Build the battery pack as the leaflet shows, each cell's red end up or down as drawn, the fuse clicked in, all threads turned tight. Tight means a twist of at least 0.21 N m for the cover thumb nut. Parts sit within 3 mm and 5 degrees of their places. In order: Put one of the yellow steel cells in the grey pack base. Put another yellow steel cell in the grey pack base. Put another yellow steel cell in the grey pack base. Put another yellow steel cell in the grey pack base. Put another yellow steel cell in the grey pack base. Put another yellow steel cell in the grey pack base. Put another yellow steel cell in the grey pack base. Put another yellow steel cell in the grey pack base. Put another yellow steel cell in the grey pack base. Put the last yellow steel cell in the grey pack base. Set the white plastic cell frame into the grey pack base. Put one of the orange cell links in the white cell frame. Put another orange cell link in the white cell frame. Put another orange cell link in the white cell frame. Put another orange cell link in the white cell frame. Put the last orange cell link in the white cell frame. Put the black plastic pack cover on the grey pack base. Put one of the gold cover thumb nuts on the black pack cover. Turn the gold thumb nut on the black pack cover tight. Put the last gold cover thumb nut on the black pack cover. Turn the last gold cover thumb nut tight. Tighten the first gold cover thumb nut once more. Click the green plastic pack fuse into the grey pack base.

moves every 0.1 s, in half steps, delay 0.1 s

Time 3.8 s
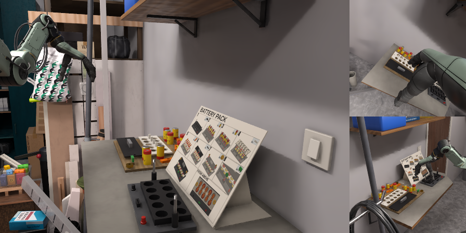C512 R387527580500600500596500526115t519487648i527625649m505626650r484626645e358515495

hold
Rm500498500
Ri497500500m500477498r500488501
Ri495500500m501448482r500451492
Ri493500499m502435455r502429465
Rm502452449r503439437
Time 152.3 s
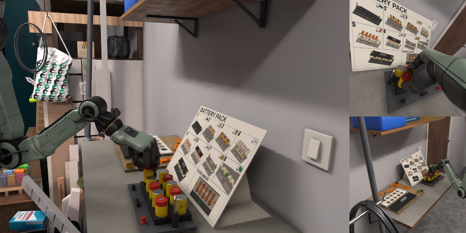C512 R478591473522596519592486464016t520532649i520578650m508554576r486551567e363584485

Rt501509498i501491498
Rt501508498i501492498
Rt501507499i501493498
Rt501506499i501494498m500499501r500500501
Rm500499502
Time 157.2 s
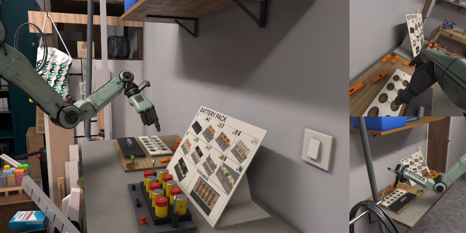C512 R476581579531594511539498408079t519489648i519621650m508552589r487548580e388562537

R497536568504514499500
R500554546503508500500
R500560523
R501550507503500500500
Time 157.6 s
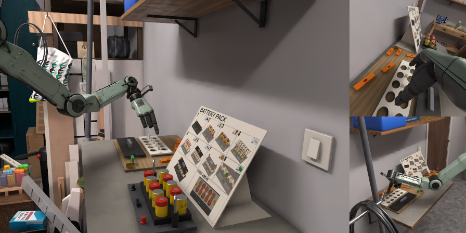C512 R475590592533594509530499405079t519489648i519621650m508552589r487548580e391552548

R500528500
hold
hold
hold
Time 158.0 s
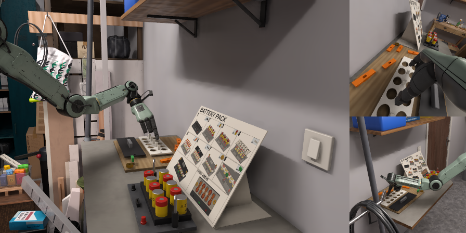C512 R475595592533594510530500405079t519489648i519621650m508552589r487548580e390553548

hold
R499514498
R496528498
R497532500
R500526500
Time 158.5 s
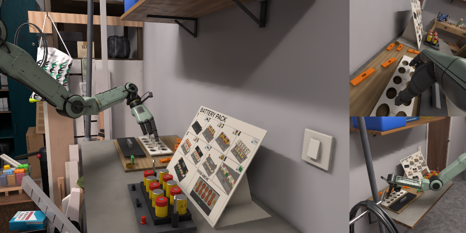C512 R475598592533594511530500405079t519489648i519621650m508552589r487548580e390554547

R500518500
R499510498
R500504500
hold
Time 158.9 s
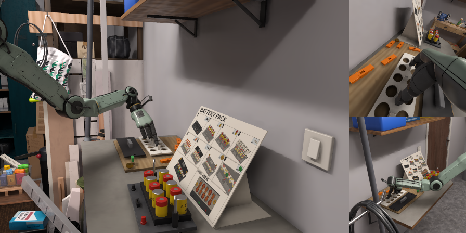C512 R475602592533594510530500405079t519489648i519621650m508552589r487548580e390554547

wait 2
Rt500506501i500497501
Rt500508501i500496501
Ri500496500
Rt500504500
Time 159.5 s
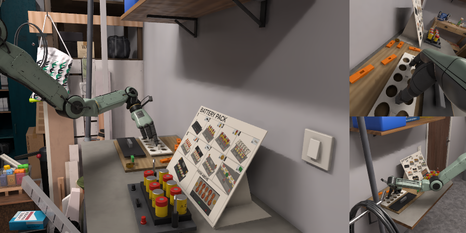C512 R475602592533594511530500405073t519494649i519619650m508552589r487548580e390554547

Rt500510502i500492502m500500499r500500499
Rt501522503i501480504m500500496r500500496
R499484498t501525502i501475504
R499458498t501526502i501473503m500500496r500500496
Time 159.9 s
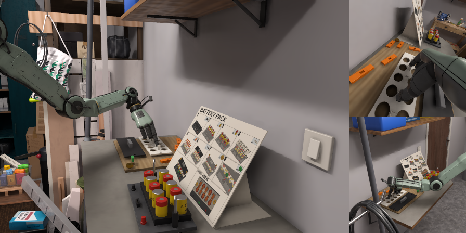C512 R475602592533594510530500405068t519497649i519617651m508552588r487548578e390554547

R502434493t501530501i501470503m500500496r500500497
R502420483t501531501i502469503r500500497
R503422462502500499500t501532501m501500496r500501497
R508436438500502497500m501500496r500501497
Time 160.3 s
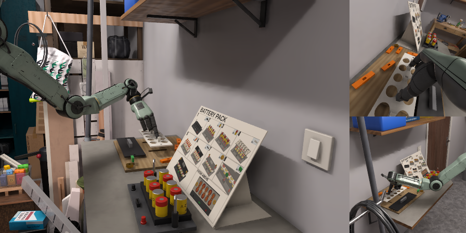C512 R475589590533594511531500405067t519498650i519616651m508552583r487548574e390554547

R509456417499502496500
R509476404501500494500i501469502m500500496r500501497
R510488396501502494500
R512492395501502494500
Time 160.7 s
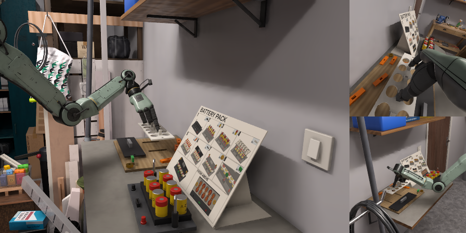C512 R477579574536593512530501405067t519498650i520616651m509552579r487549570e389561537

R512494395499502496500t502532501m500502498r500501498
R510496396499502496500
R512496397499502496500
R510494396499502496500
